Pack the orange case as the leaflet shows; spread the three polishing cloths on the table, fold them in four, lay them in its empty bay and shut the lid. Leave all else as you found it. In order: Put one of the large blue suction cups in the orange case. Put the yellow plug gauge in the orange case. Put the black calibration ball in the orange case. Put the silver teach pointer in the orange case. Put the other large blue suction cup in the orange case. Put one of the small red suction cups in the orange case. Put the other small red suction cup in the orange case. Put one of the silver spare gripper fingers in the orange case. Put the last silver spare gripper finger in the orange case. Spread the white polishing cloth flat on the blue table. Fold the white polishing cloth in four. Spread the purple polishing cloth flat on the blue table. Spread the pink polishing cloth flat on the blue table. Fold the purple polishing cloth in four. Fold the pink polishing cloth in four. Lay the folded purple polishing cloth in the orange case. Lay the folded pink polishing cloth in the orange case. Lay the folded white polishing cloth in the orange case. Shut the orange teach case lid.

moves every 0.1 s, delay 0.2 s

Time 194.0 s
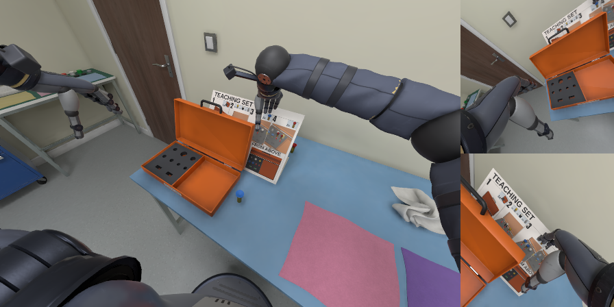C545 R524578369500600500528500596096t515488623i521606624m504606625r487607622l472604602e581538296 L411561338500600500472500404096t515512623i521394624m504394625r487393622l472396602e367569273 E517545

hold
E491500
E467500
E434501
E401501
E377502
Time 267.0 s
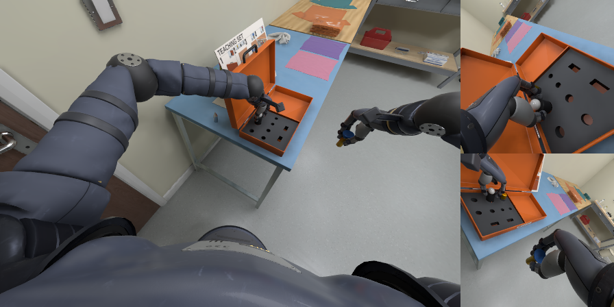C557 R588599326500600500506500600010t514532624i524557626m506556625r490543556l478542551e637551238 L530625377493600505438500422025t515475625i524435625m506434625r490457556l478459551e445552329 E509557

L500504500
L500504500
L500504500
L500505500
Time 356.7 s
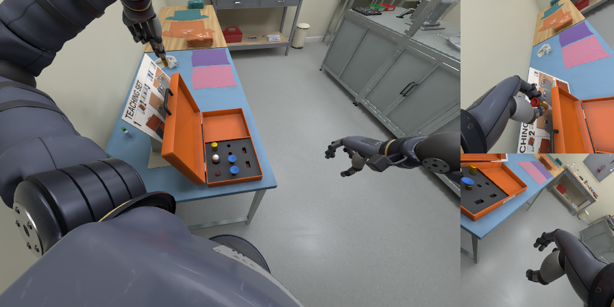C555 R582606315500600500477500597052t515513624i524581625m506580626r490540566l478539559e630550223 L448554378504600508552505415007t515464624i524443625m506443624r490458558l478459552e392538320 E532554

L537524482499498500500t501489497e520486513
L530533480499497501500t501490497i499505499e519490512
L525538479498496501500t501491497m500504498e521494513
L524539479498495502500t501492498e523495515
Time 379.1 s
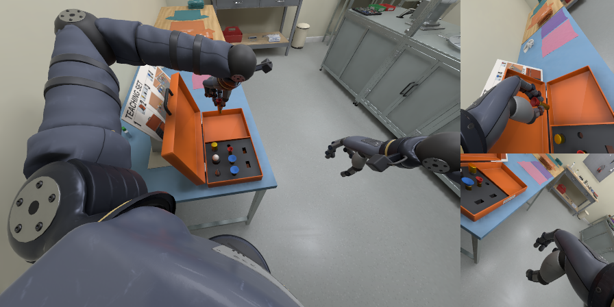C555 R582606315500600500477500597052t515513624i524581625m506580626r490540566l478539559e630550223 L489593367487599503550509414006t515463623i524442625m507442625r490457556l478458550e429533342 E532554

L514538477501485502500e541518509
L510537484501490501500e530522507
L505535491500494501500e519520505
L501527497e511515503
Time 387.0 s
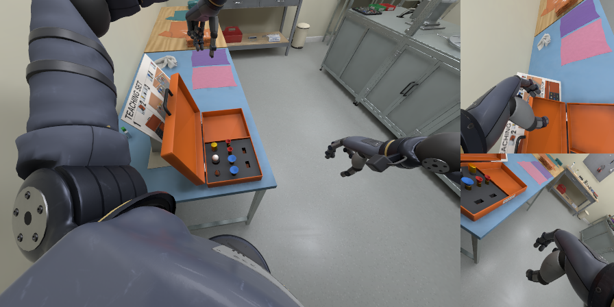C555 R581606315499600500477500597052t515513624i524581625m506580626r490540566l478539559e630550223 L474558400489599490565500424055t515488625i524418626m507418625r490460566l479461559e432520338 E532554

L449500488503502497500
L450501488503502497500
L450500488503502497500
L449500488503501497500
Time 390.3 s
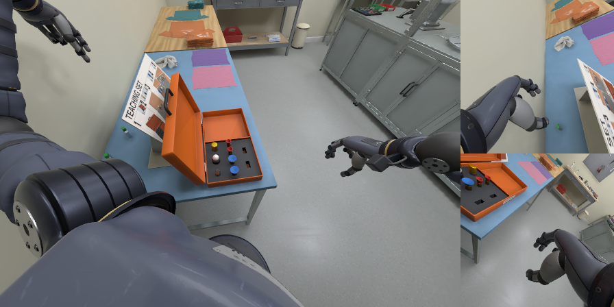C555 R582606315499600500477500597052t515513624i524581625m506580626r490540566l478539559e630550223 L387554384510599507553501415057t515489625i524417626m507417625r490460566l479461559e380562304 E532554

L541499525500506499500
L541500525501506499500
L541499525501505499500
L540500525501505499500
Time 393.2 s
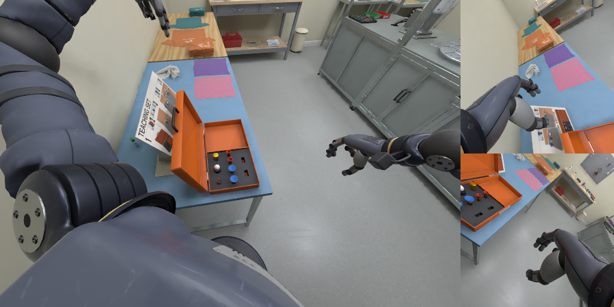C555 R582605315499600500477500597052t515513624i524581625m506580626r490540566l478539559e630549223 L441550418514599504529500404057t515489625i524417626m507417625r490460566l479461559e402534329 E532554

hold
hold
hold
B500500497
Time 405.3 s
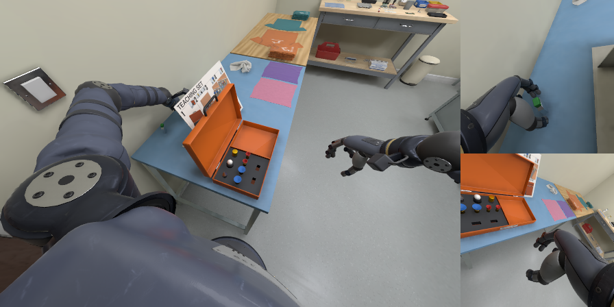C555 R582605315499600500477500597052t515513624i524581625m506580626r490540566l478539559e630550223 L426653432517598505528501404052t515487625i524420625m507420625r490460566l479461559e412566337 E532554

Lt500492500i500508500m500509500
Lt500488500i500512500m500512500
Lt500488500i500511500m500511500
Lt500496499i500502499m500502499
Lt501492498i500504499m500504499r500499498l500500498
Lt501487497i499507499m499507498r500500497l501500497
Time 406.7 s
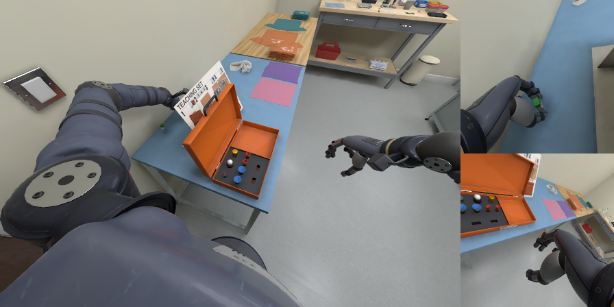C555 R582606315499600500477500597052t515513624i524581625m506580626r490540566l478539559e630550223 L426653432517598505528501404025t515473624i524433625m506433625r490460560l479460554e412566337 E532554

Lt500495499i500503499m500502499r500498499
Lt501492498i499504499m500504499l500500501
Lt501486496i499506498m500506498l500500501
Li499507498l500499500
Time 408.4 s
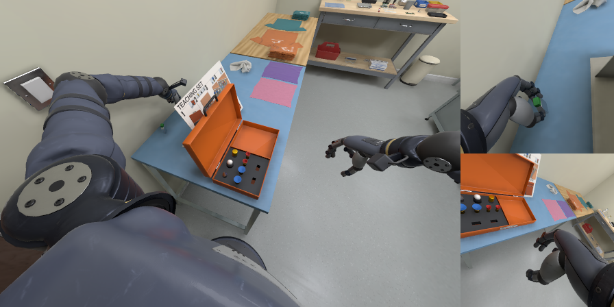C555 R582606315499600500477500597052t515513624i524581625m506580626r490540566l478539559e630550223 L427639431517598506528501404023t514473624i524433626m506437625r490457556l478458552e406558334 E532554

L508449494499501500500t503488497i498509497
L508449493i498508498
L509449493t502492498i498507498m501500500
L509450493500501500500t502494499
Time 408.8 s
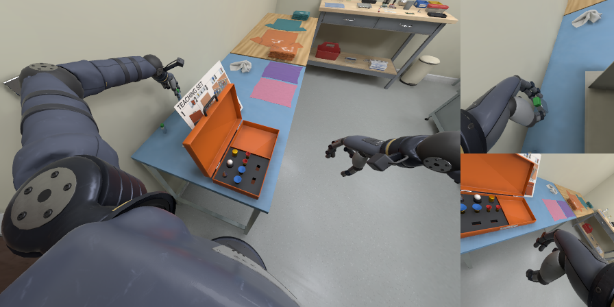C555 R582606315499600500477500597052t515513624i524581625m506580626r490540566l478539559e630550223 L430617429517598506528501404022t514472624i524433626m506437624r490457556l478458552e399552329 E532554

L509450494m500499500e498488497
L509450493499501500500i499507499m500499500
L515452491499502500500
L521457488499503500500i499508498
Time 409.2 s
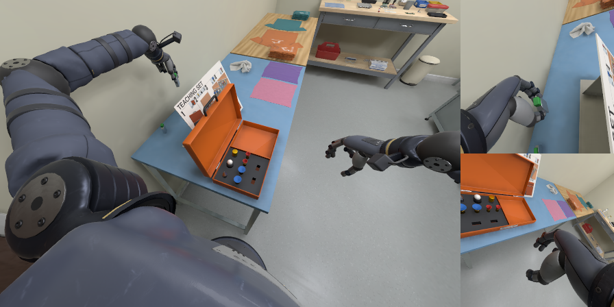C555 R582605315499600500477500597052t515513624i524581625m506580626r490540566l478539559e630550223 L433596426517598505527501404023t515472624i523432625m506437624r490457556l478458552e397548326 E532554

L531468484500504500500t501495498i499507498
L540480480500505501500t501497500i500505499m500498501r500500501l501501501
L545491478499506501500t501497499r500501502l501501502
L547496478499507501500t502492498i499507498m500500501e508491505
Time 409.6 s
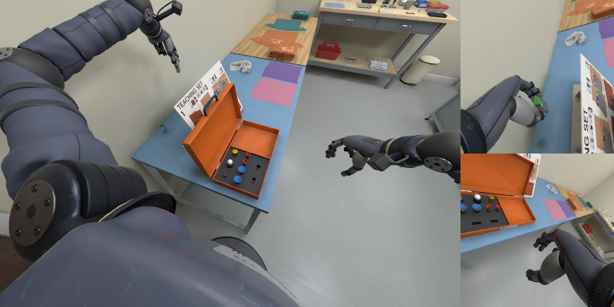C555 R582605315499600500477500597052t515513624i524581625m506580626r490540566l478539559e630549223 L442578421517598504523500403023t515473624i523433626m506436624r490457556l478458552e397544327 E532554

L547498477500507501500t502491498m500502499r501500500l501500500
L546498477500506501500i499508498r500499498l500499499
L546499477499506501500l500499498
L547498478499507501500t502490498i499509498m500501500
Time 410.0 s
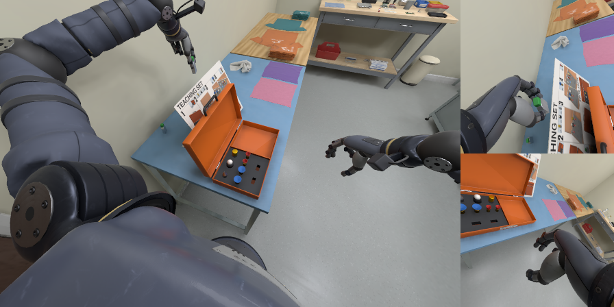C555 R582605315499600500477500597052t515513624i524581625m506580626r490540566l478539559e630549223 L461575412515599503514501401023t515473624i524433626m506436625r490458558l478459553e401541329 E532554

L547498478500507500500e518488510
L547498477500506500500t502491498i498508498
L546497477500506501500t502493498
L546499476499507501500t501495499i499507499m500499501
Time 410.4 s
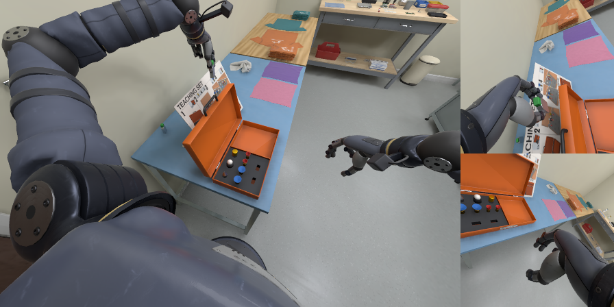C555 R582605315499600500477500597052t515513624i524581625m506580626r490540566l478539559e630550223 L481575402514599501504500400022t515472624i524433626m506437625r490457556l478458551e407537333 E532554

L545502476499507500500i499506499m500498501r500500501l501501501e525490510
L542507474500506500500t501496500r500501502e523491508
L535516471501506500500i499505499l501501502
L527525468500506500500t501497500i500504499r500501503l500501502
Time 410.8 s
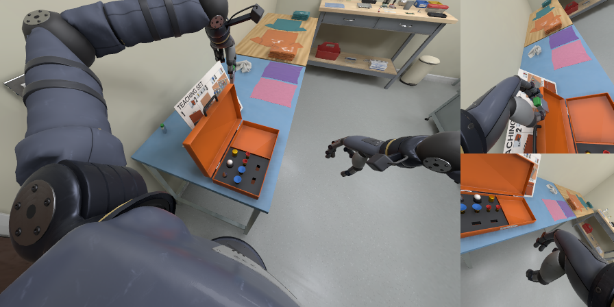C555 R582606315499600500477500597052t515513624i524581625m506580626r490540566l478539559e630550223 L501575392513599499495500400023t515473624i524433626m506436625r490457557l478458551e418533338 E532554

L519532467500505499500t501497499l500501503
L515536467500505498500t501498499r500501503
L513538468500505498500i499503499l501500502e506511505
L512538468500505499500r500500502l501500502e508509505
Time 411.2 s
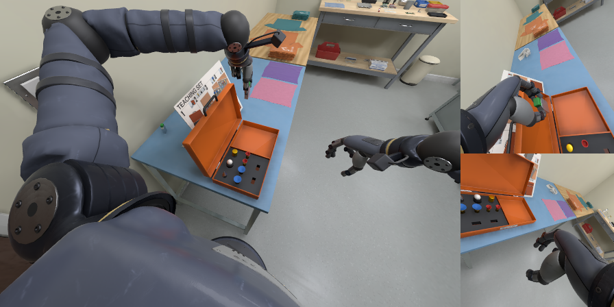C555 R582605315499600500477500597052t515513624i524581625m506580626r490540566l478539559e630549223 L513584379513599499487501401024t515474625i524433626m506435626r490459560l478460554e423533341 E532554

L512538468500505499500t501496499m500501499r500500502e511511506
L513538467500504499500t501492499i500504499m500502499r500500501l501500500e514512507
L513538467500504499500t501490498i499506499m500503499r500499497l500500498
L512538468500505499500t502489498i499507498m500503499r500500497
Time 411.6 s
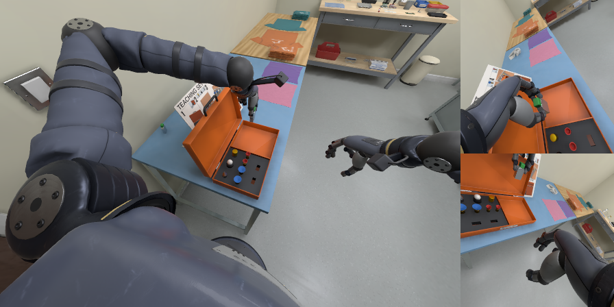C555 R582606315499600500477500597052t515513624i524581625m506580626r490540566l478539559e630550223 L519601365515599498480501402025t515474624i524433626m506436625r490459563l479460557e427538343 E532554

L512538468500505498500t502491498r500500497l500500498
L512538468500504498500t502494499i499506499m500500499r500499497l500499498
L511539470500504499500t502496499m500498501e525521506
L510541473500504499500t502497499i499505499r500499500e525522505
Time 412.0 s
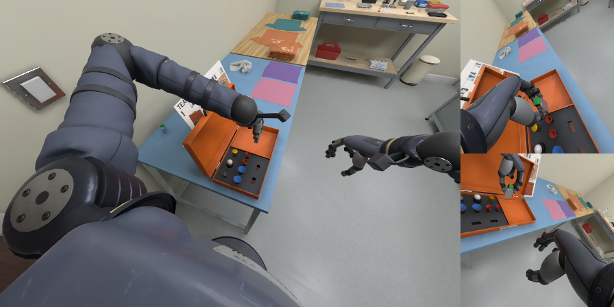C555 R582605315499600500477500597052t515513624i524581625m506580626r490540566l478539559e630549223 L525617352516599497473502404022t515472624i524433626m506438624r490459560l479460555e434546346 E532554

L508539481t501498500m500498501r500501502l500500501
L504535490500501500500t501498500i500504499r500501503l500501502
L501527497500501500500r500501503l501501503
L499520499i500503499
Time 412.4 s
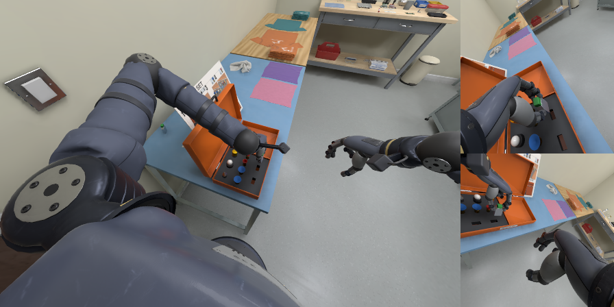C555 R582606315499600500477500597052t515513624i524581625m506580626r490540566l478539559e630550223 L529634341517598497469502405024t515474624i524433626m506437625r490458559l478459553e444556349 E532554

L499511500t500498499r500500502
Ll500500501
Lr500500502l500500501
Lt501493499m500501500r500500501
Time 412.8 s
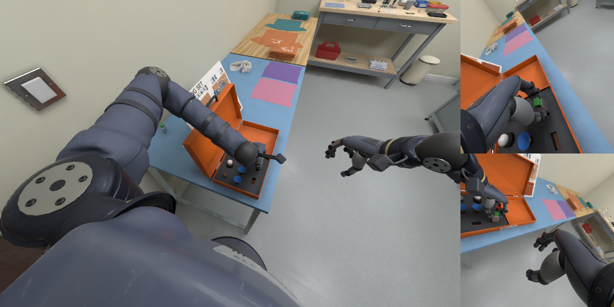C555 R582606315499600500477500597052t515513624i524581625m506580626r490540566l478539559e630550223 L529643340517598496468502405025t515474625i524433626m506436625r490459562l479460556e446562348 E532554

Lt502488498i499505499m500503499r500500498l500500499
Lt502484496i499508498m500505498l500500498
Lt502488497r500500497
Lt502492498i499509498m500501499r500500497l501499498
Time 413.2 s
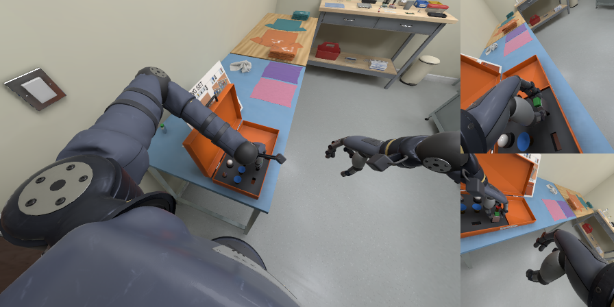C555 R582606315499600500477500597052t515513624i524581625m506580626r490540566l478539559e630550223 L529643340517598496468502405023t515473624i524433626m506437625r490459563l479460557e446562348 E532554

L500500500500499500500t502496499i498507498m500498501l501499498
L499501499501493503500t502498500i498506499r499499498l500499498e513499501
L498503498502488506500t502498500m500498501r499499500
L499503499502491505500r500500501l500500501
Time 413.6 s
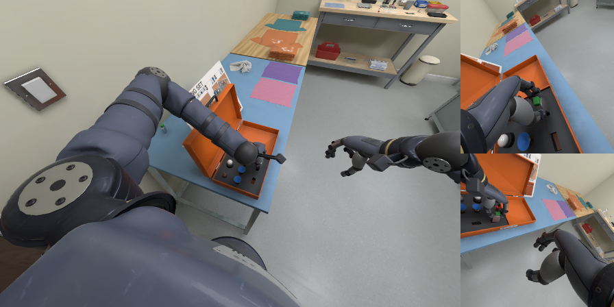C555 R582606315499600500477500597052t515513624i524581625m506580626r490540566l478539559e630550223 L529643340517598497468502405021t515472624i525432626m506440623r490459559l479460554e446562348 E532554

L500504500t501497499i500504499r500500502l500501502
Lm500499500r500501503l501501503
hold
Lr500501502
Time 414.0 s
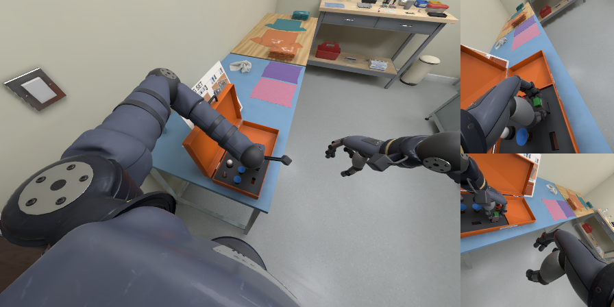C555 R581606315499600500477500597052t515513624i524581625m506580626r490540566l478539559e630550223 L528645340512599500479503402023t515474625i524433626m506438624r490459560l478460554e452563348 E532554

Lt501492499i499505499m500501500
Lt501490498i499506498m500502499r500499498l500500498
Lt501490498i499507498r500500497
Lt501493499m500501500r500500497l500500498
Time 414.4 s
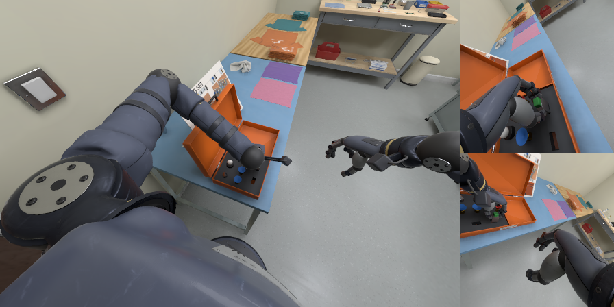C555 R582606315499600500477500597052t515513624i524581625m506580626r490540566l478539559e630550223 L528645340512599500479503402023t515474624i524433626m506437624r490460563l479460556e453564348 E532554

Lt501494499i499506499m500500501r500499498l500499498
Lt502496499m500499501
Lt502496499i499505499r500499500l500499500
L499501500t502497499m500498500r500500502l501500502
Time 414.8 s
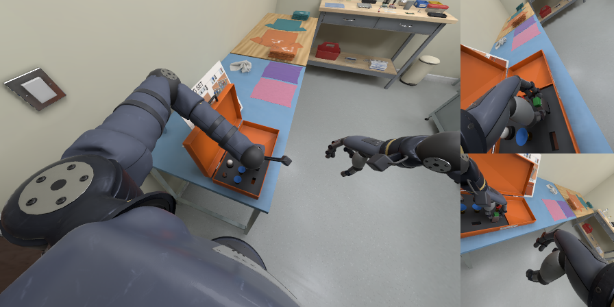C555 R582606315499600500477500597052t515513624i524581625m506580626r490540566l478539559e630550223 L529645340512599500479503402022t515473624i524433626m506439624r490459559l478460554e453564348 E532554

L499503500i499504499l501501502
L499504500t500497499r500501503l500501502
L500504499t500495499l500501502
L500504499t501492499i499506499m500502500r499500500l500500501
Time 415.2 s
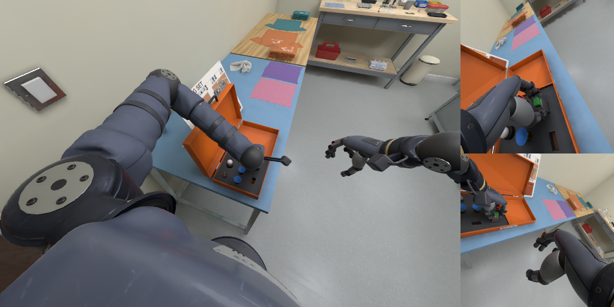C555 R582606315499600500477500597052t515513624i524581625m506580626r490540566l478539559e630550223 L528646340512599500479503402024t516474624i524433626m506437624r490459561l479460555e452564348 E532554

L500504500t502489498i499507498m500503499r500499498l500499498
L500505500i499508498m500503499r500500497l501499498
L500505500t501493498i499507498r500499497l501499498
L500504500t501495499i499506499m500499501l500499498
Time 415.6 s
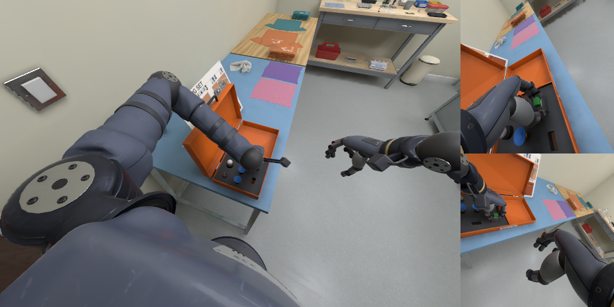C555 R582606315499600500477500597052t515513624i524581625m506580626r490540566l478539559e630550223 L528647340512599500479503402022t515472624i524433626m506438624r490459561l478460556e453565348 E532554

L500504500t501496499l500500499
L500504500t502497500i499505499m500498501r500500501l500501501
L500504500t501498500r500501502
L500504500i500504499m500498500r500501503l500501502
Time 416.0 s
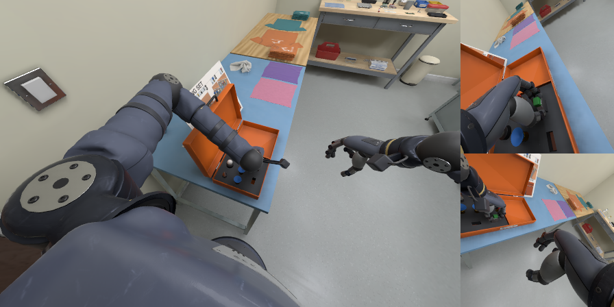C555 R582606315499600500477500597052t515513624i524581625m506580626r490540566l478539559e630550223 L528650340512599500479503402022t515473624i524433626m506439624r490458559l478459553e453567348 E532554

Ll501501502
Lr500500502l501500502
Lt501497499r500500502l501500502
hold
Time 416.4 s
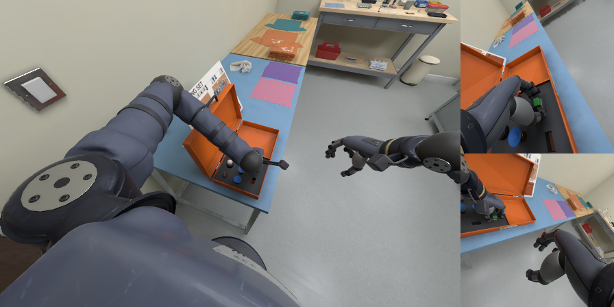C555 R582606315499600500477500597052t515513624i524581625m506580626r490540566l478539559e630550223 L528651340512599500479503402024t515474625i524433626m506437625r490459561l478460555e453568348 E532554

hold
Lt500499500i500501500
Lt500500501i500499500r500500499l500500499
Lt500501500i500498500m500498500
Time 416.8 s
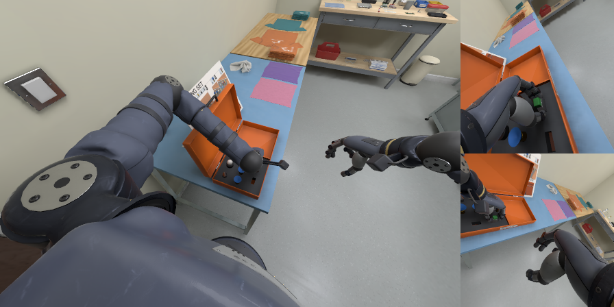C555 R582606315499600500477500597052t515513624i524581625m506580626r490540566l478539559e630550223 L528651340512599500479503402024t515474624i524433626m506436625r490459563l479460557e453568348 E532554

Lt500503500i500497500m500497500
Lt500504500i500496500m500495500
Lt500508500i500493500m500491501r500500501l500500501
Lt500505499r500500502l500500502
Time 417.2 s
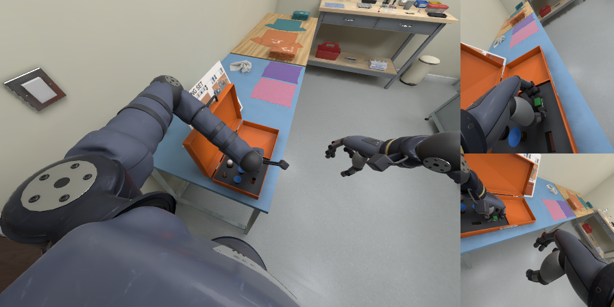C555 R582606315499600500477500597052t515513624i524581625m506580626r490540566l478539559e630550223 L528651340512599500479503402029t515476625i525431626m506434625r490459562l479460556e453568348 E532554

Li499497499m500494500
Lr500500502l500500502
hold
hold
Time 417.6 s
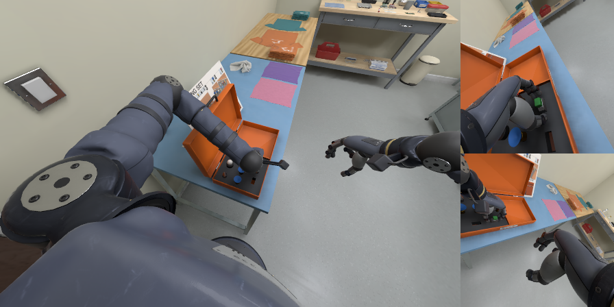C555 R582606315499600500477500597052t515513624i524581625m506580626r490540566l478539559e630550223 L528651340512599500479503402042t515482624i524425625m506426625r490459564l478461558e453568348 E532554

Lr500501501
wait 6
L500494500
L500486500e498489502
L499475500e497483502
L499466501e494479502
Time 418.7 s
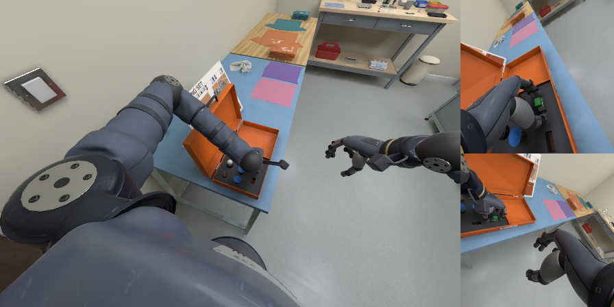C555 R582606315499600500477500597052t515513624i524581625m506580626r490540566l478539559e630550223 L528650340512599500479503402042t515482624i524425625m506425625r490460566l478461559e453567348 E532554

L497458507e489473501
L493455515500499501500i500499500m500499500
L490455523500498501500
L488458528499498502500t500501500i500498500m500498500
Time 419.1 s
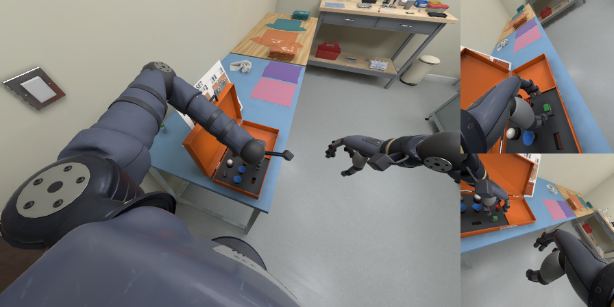C555 R582605315499600500477500597052t515513624i524581625m506580626r490540566l478539559e630549223 L528636341512599501479503402042t515482624i524425625m506425625r490460566l478461559e450558349 E532554

L488459530e475474494
L488459531500498501500t500502500e476474493
L487460532500498501500
L487460532500498502500t500502500i500499500m500499500
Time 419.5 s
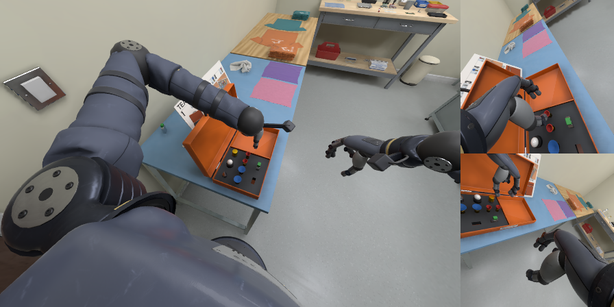C555 R582605315499600500477500597052t515513624i524581625m506580626r490540566l478539559e630549223 L523618352510600500482502402044t515482624i524423625m506423625r490460566l478461559e439546347 E532554

L487460532500498502500
L487460532t500502500i500498500m500498500
L487460532499498501500e487486493
L487460531499498501500i500498500m500498500e491486494
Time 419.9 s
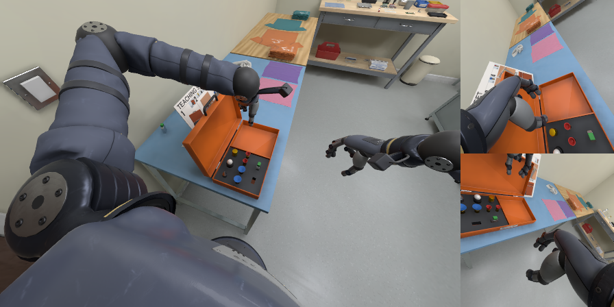C555 R582605315499600500477500597052t515513624i524581625m506580626r490540566l478539559e630549223 L517601366508600500484501401047t515484624i524422625m506422625r490460566l478461559e430539344 E532554

L485461531500498502500e491487494
L480465531500498502500t500501500
L471473530500497502500
L462482528501497502500
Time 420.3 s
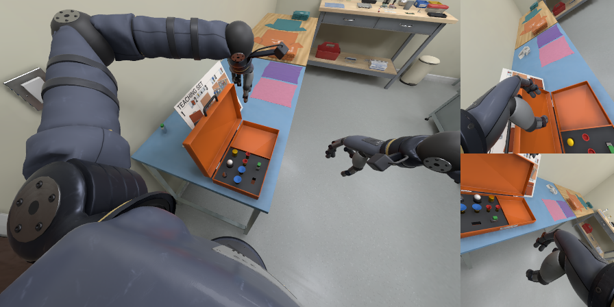C555 R582606315499600500477500597052t515513624i524581625m506580626r490540566l478539559e630550223 L511584379506600499487500401050t515486624i524420625m506420625r490460566l478461559e425534341 E532554

L456492524501497502500
L452497521500496501500e471507487
L451500519500496501500e472507486
L452502518500497502500
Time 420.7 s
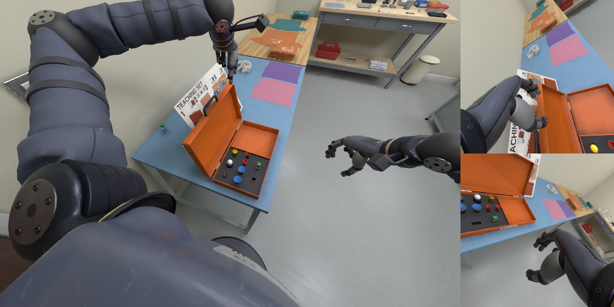C555 R582606315499600500477500597052t515513624i524581625m506580626r490540566l478539559e630550223 L496576391503600500491500400051t515486624i524420625m506420625r490460566l478461559e416534338 E532554

L452502518500497502500
L451502519501497502500
L451502519501497502500
L451502519500497502500
